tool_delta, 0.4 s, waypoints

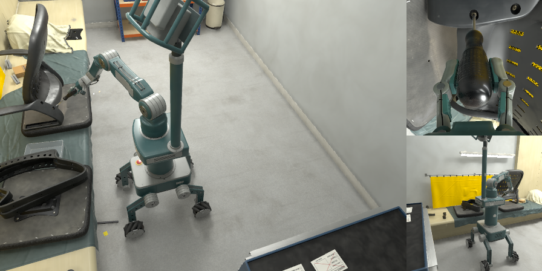R -776 1234 1384, -76 60 -26, -55 -80 -24, 31. Base. Camera 1569, 7 75 65, 100 -9 0

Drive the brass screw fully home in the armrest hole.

R500499502500501608469
